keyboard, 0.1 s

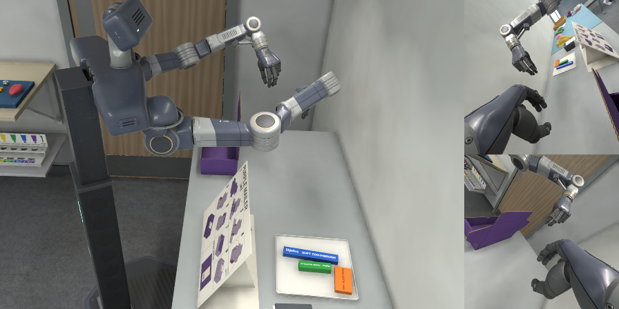R 287 840 1411, 3 98 19, -37 -17 91, 37, tips 15 21 124, 23 73 125, 7 73 125, -10 40 66, -21 40 59. L 182 836 1629, 17 98 -11, -44 18 88, 29, tips 15 -25 124, 24 -69 125, 7 -69 125, -10 -40 66, -22 -40 59. Base. Camera 2001, 2 60 80, 100 -4 0

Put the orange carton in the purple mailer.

R> d1 f6 s12 e4 j1 z31 thumb 0 -2 0 index 0 2 0 middle 0 2 0 L> s1 x1
